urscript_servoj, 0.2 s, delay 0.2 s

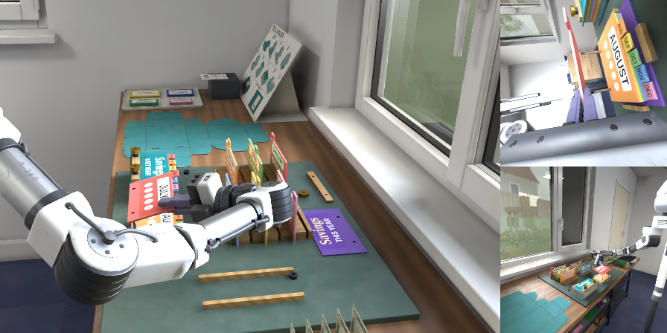R joints 51 60 -96 90 135 -105 -16, 563 112 121, -83 51 -22, 26 0 -97, 3. Torso joints 672. Base. Camera 540 -859 627, 17 90 -40, 98 -18 2
servoj([0.8873, 1.0455, -1.6673, 1.5721, 2.3578, -1.8310, -0.2823])
rq_move(247)
set_torso([0.672])
set_base([0.000, 0.000, 0.0000])

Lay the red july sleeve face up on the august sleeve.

servoj([0.8768, 1.0417, -1.6687, 1.5563, 2.3511, -1.8392, -0.2943])
rq_move(254)
